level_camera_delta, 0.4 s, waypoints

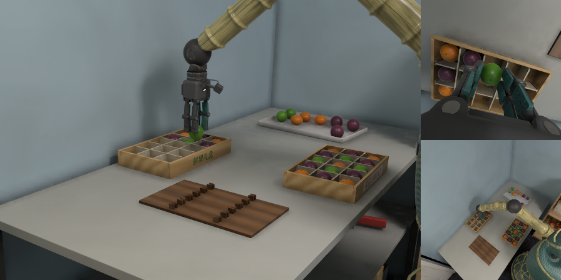R -33 417 1623, 0 100 0, -55 1 -83, 41. Base. Camera 1321, 1 28 96, 100 -3 0

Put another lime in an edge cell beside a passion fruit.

R496508496500500500497 B500500500
